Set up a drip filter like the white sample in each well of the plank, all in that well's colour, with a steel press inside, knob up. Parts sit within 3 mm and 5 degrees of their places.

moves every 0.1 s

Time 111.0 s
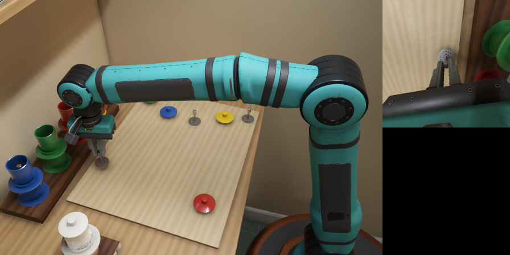C545 R434680406500600500400500506011

R497446500
R491435500
R485433500
R475436500
R465442499
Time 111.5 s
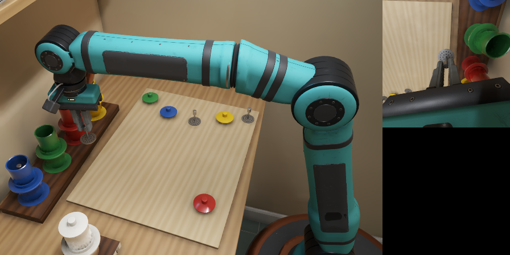C545 R428653406500600500400500506011

R453451499
R445462499
R444477499
R450490500
R465504500
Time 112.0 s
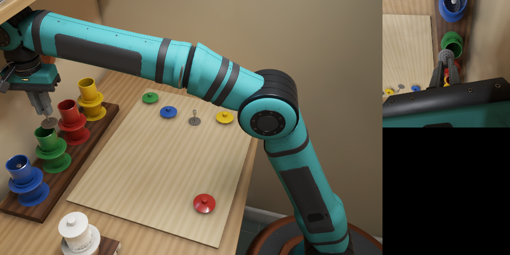C545 R408641405501600500400500506011

R480511500
R493511500
hold
hold
hold
hold
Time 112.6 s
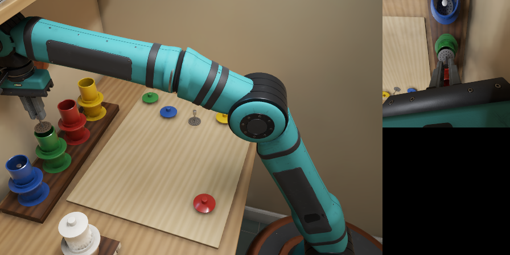C545 R402645405500600500400500506011

R501508500
R501517500
R501528500
R501533500
R501534500
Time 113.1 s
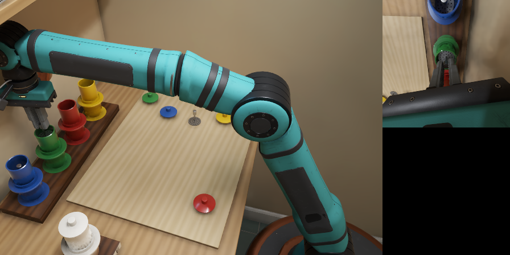C545 R402655405500600500400500506011

R501531500
R501522500
R501512500500500500505
hold
hold
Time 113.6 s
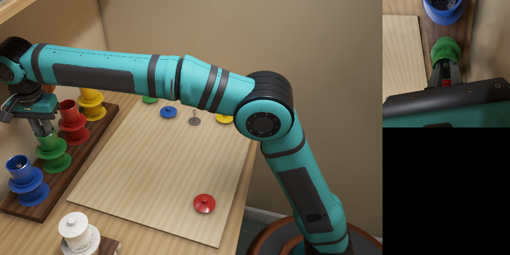C545 R402662405501600500400501506016

hold
R502497500
R502490500
R502480500
R502466500
R504459502
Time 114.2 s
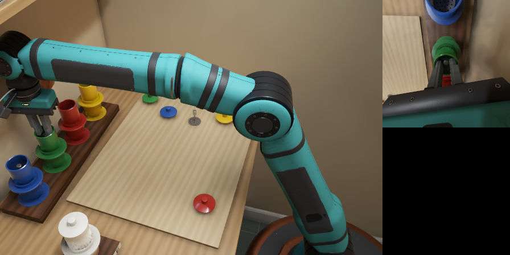C545 R402657405501600500400500506016

R516462507
R530473514
R546487521
R557498526500500501516
R561507529
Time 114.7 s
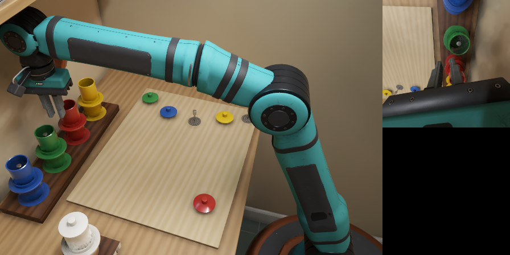C545 R414648411500600500400500506027

R563512529
R562515529
R562516529
R563516529
R563516529
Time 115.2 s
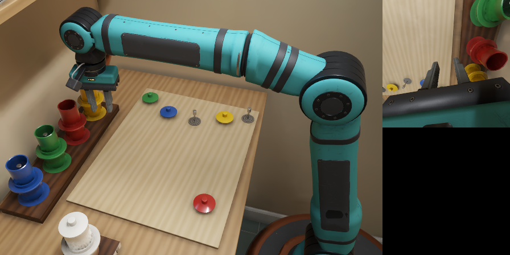C545 R440654424499600500400499506032

R563516529
R562516528
R562516528
R562516528
R562515529
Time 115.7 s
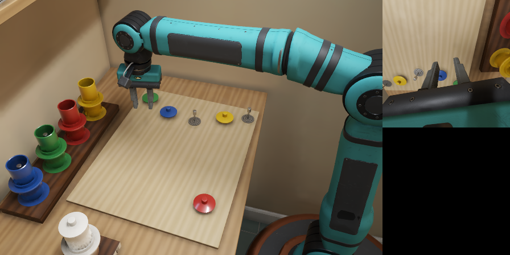C545 R466662436499600500400499506032

R562516529
R562517529
R561518528
R556520525
R548521521
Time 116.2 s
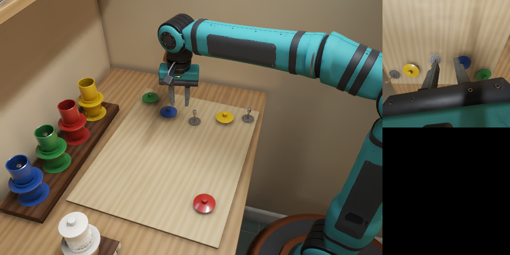C545 R491670449499600500400499506032

R534522515
R521519509
R510513504
hold
hold
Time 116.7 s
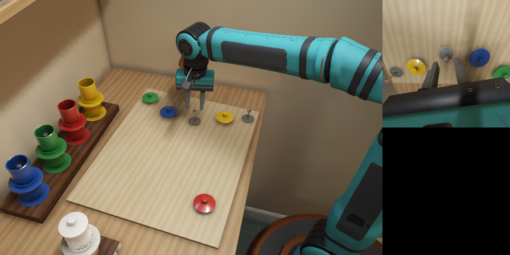C545 R500677453500600500400500506032

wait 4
R500499499
hold
hold
R500503499
R500507499
R500511499
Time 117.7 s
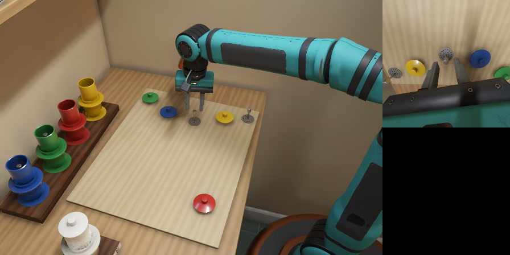C545 R500679453500600500400500506032

R501512499
R501510499
R501508499
hold
hold
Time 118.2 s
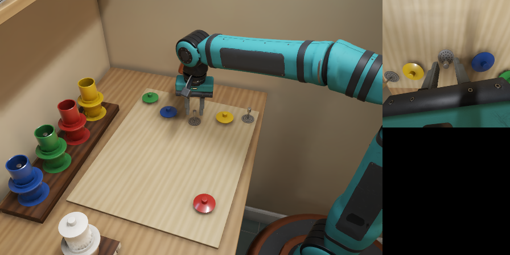C545 R500683453500600500400500506032

hold
R500499500500500500477
hold
hold
R501499499
hold
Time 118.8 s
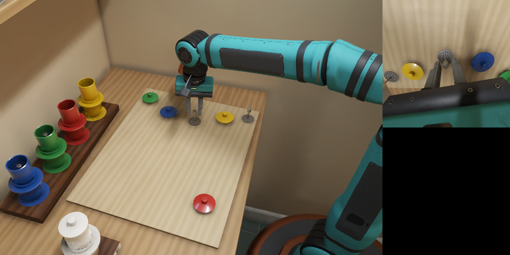C545 R500683453500600500400500506014

hold
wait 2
R500494500500500500497
R499486500
R490475500
R476465501
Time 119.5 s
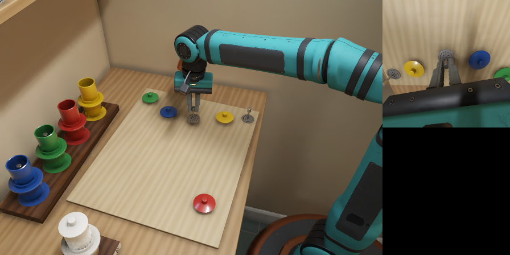C545 R499678453500600500400500506011

R460460503
R448460505
R442464505
R439467504
R437469504
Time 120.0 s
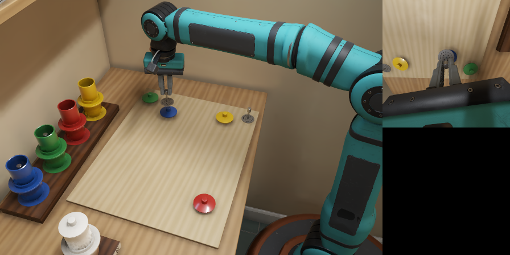C545 R476662455500600500400500506011

R437470504
R437471505
R437471505
R437471505
R437471505
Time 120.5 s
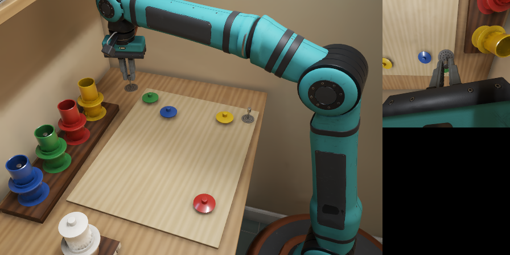C545 R451651457500600500400500506011

R437471505
R437472505
R438478505
R442487504
R454499504
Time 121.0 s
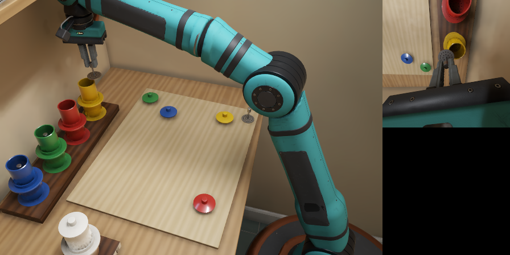C545 R422641458500600500400500506011

R471509503
R486511501
R497507500
hold
hold
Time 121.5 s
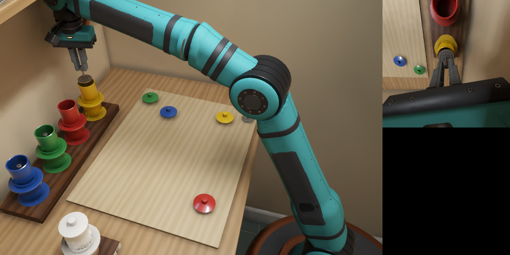C545 R417645459500600500400500506011

R501499501
hold
R501504500
R502512500
R502523500
R501531501
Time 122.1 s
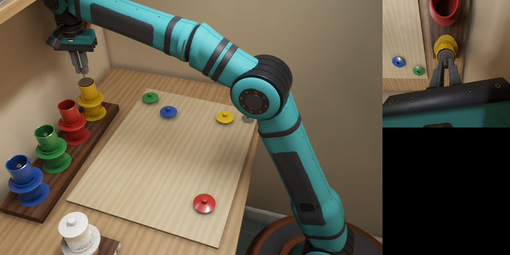C545 R417649459500600500400500506011

R501534500
R501533500
R502526499
R502517500
R501508500500500500505
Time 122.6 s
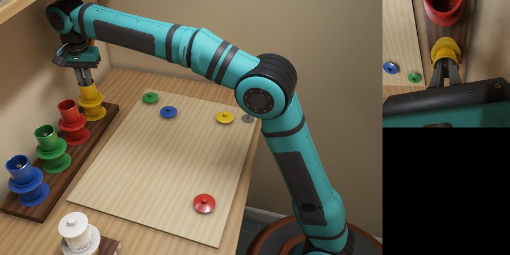C545 R417662459500600500400500506011

hold
hold
hold
R501493500
R501484500
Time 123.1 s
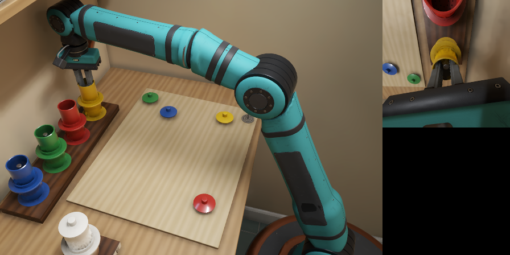C545 R416662459500600500400500506016

R502471500
R503460500
R513458500
R528467499
R547481498
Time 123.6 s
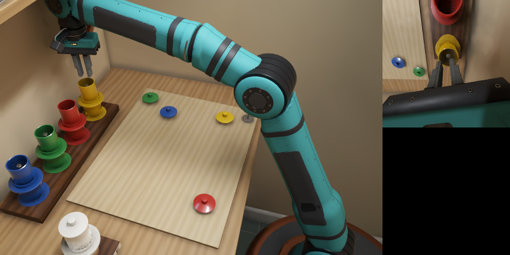C545 R418650459500600500400500506016

R562493497
R569503498500500500516
R572510498
R572513498
R572514497
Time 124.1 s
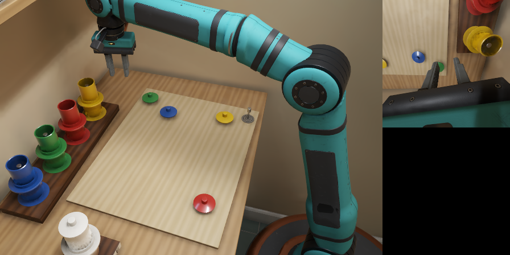C545 R444649458500600500400500506032

R571514498
R571514498
R571514498
R572514497
R571514497
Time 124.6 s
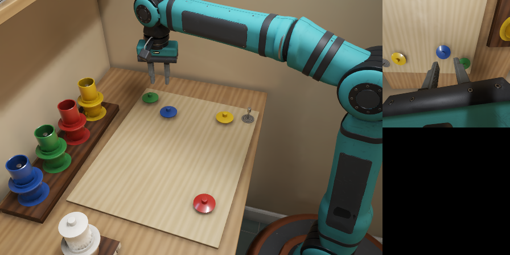C545 R474656458500600500400500506032

R571514497
R571514497
R571514497
R571514497
R571514497
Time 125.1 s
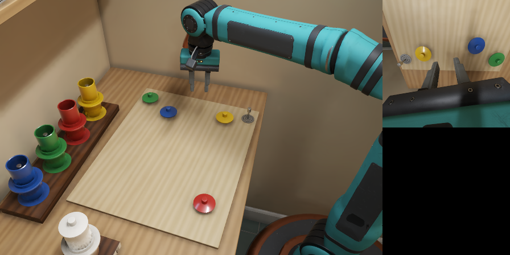C545 R507663458500600500400500506032

R571515497
R571515497
R567517497
R562520497
R549521498
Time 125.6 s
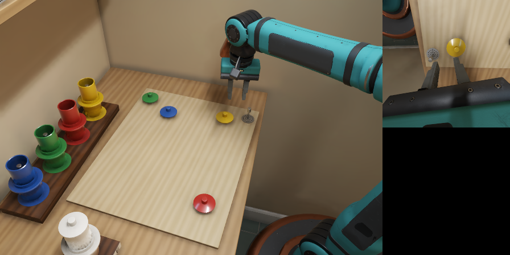C545 R536671457499600500400499506032

R533521499
R518516499
hold
hold
hold
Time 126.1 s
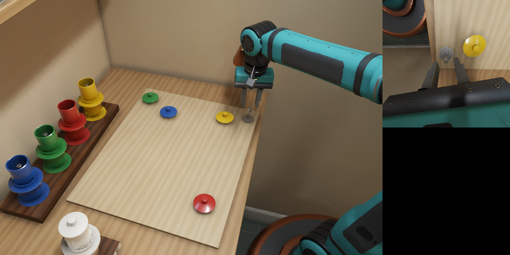C545 R544677457500600500400500506032

hold
R501503499
R501507499
R501511499
R501512499
R501511499
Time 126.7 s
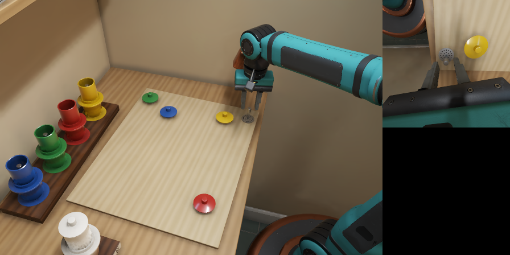C545 R545680457500600500400500506032

R501509500
hold
hold
hold
R501499499500500500477
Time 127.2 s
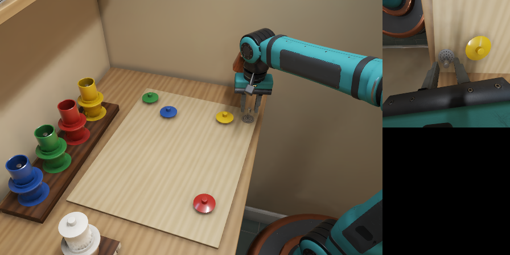C545 R545683457500600500400500506032

hold
hold
hold
R500498499
R499490499500500500497
R494481498500500500506
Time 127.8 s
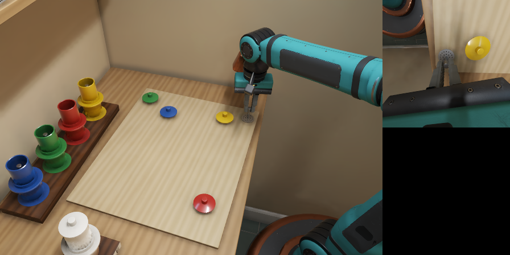C545 R544681457500600500400500506011

R480471496
R464467493
R448468491
R440472489
R435476488
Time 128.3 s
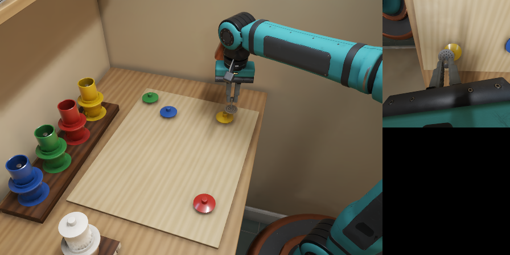C545 R527669454501600500400501506011

R434480488
R433481488
R433482488
R433483488
R433483487
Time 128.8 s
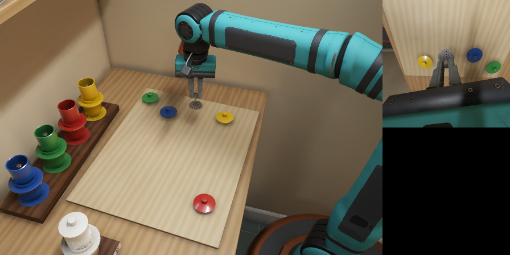C545 R498661449501600500400501506011

R433483488
R432482488
R433482488
R433482488
R434482488
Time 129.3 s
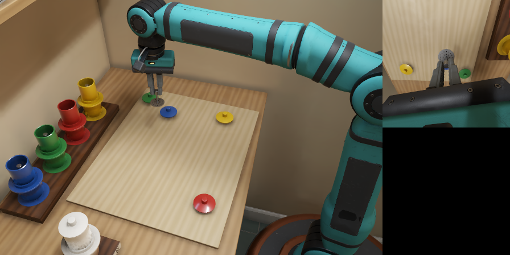C545 R470654443501600500400501506011

R433483488
R433483488
R433483488
R434482488
R434482488
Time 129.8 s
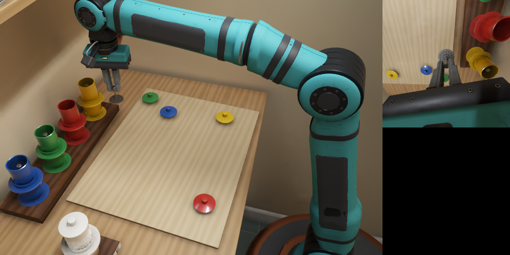C545 R441647438501600500400501506011

R434483489
R434484488
R438489489
R444494490
R459502493
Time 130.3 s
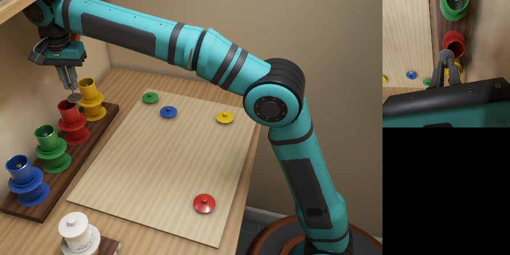C545 R414643433501600500400501506011

R474507496
R489506498
hold
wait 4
R502499501
R503499502
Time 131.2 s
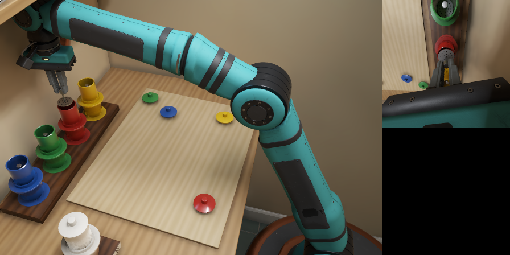C545 R409645432500600500400500506011

hold
hold
hold
hold
R501507500
R501517500
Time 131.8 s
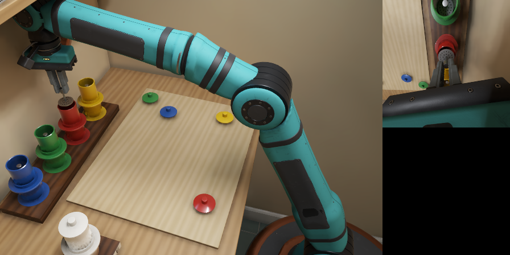C545 R410645432500600500400500506011

R501528500
R501533500
R502534501
R502531501
R502522501
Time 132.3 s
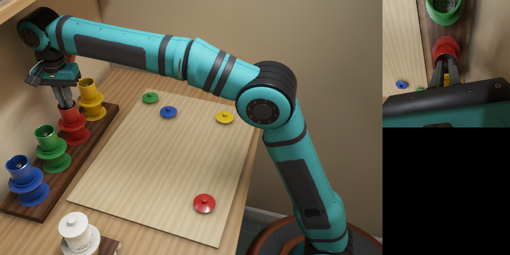C545 R410659432501600500400501506011

R501512500500500501510
R501503500500500501505
R501498500
R501491500500500500500
R502481500
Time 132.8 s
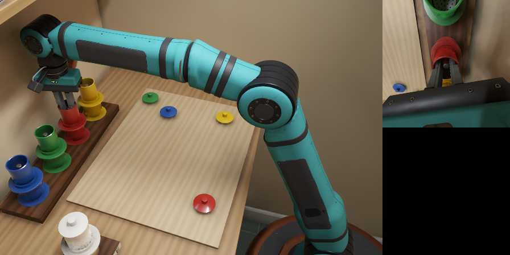C545 R409662432500600500400500506016

R502468500
R504461501
R511464505
R522475510
R538492516
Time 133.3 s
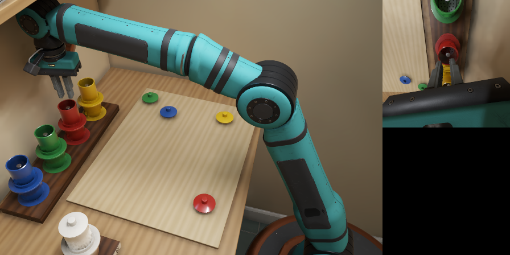C545 R411650433500600500400500506016

R550504520500500500519
R557515523
R558520524
R557524524
R557525524
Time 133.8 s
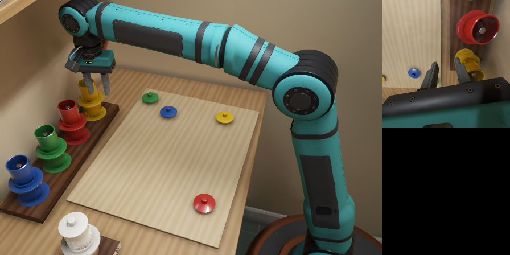C545 R434655443500600500400500506035

R557525524
R557525524
R557525524
R557525524
R557526523
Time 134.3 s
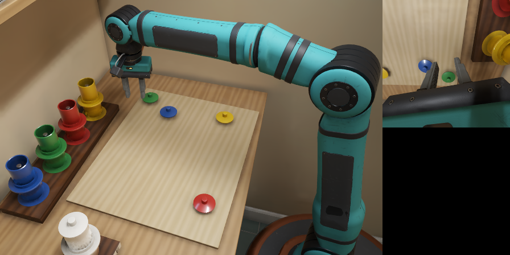C545 R457666454500600499400500506035

R555528523
R549529520
R541528517
R529525512
R518520507
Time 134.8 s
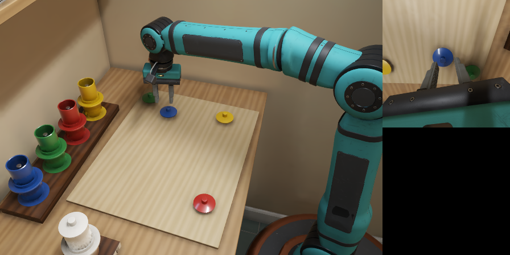C545 R476678462500600499400500506035

R509512503
hold
hold
hold
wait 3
R499499499
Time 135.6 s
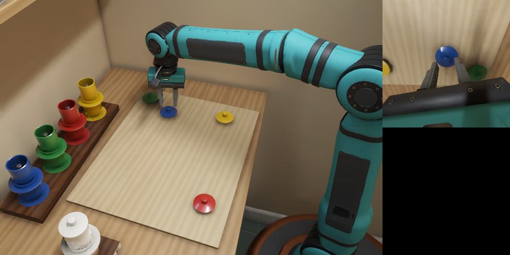C545 R479682463500600500400500506035

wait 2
R501499499
R501499499
hold
R501500499
R501503499
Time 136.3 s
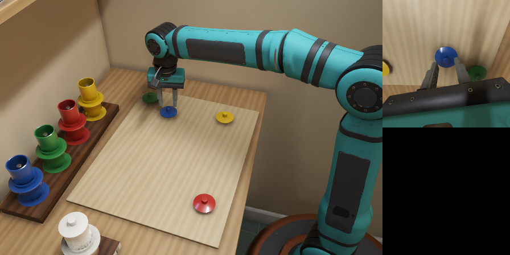C545 R478682463500600500400500506035

R501507499
R501510499
R500512500
R501510500
R500508500
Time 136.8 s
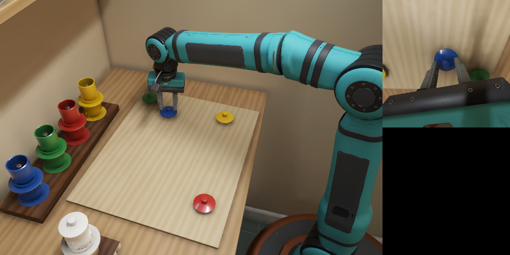C545 R478686463500600500400500506035

R501504499
hold
R501500499
R501499499500500500474
hold
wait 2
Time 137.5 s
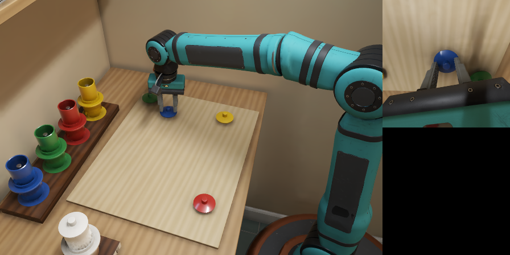C545 R478688463500600500400500506035

hold
hold
hold
hold
R500497500500500500494
R499490499
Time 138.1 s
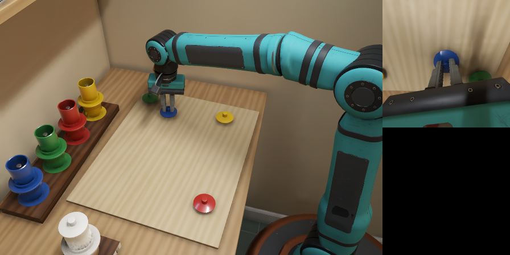C545 R478688463500600500400500506015

R497480496
R487470486
R476463474
R464463464
R458466457
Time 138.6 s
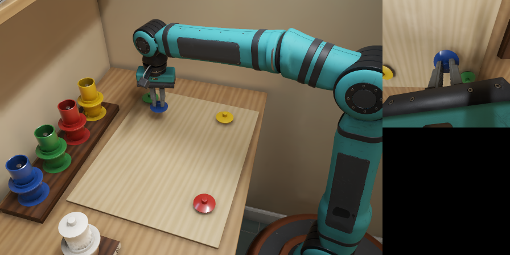C545 R470675454501600500400501506015

R455471454
R454474453
R454475452
R453476453
R453476452
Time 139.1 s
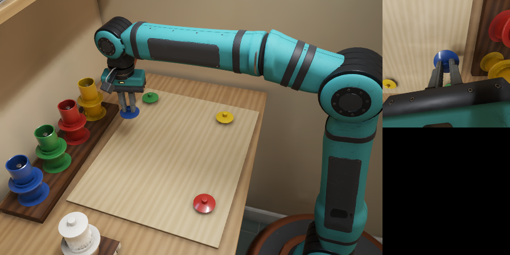C545 R452665436501600500400501506015

R453476453
R453476453
R454476453
R453476453
R454476453
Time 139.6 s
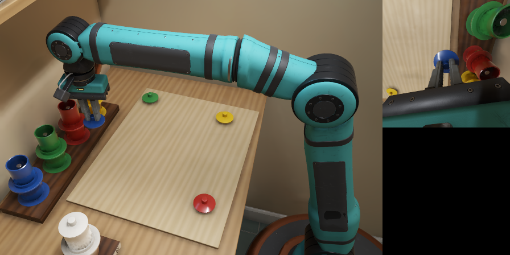C545 R432656416501600500400501506015

R454476453
R454476453
R454476453
R454476453
R453479453
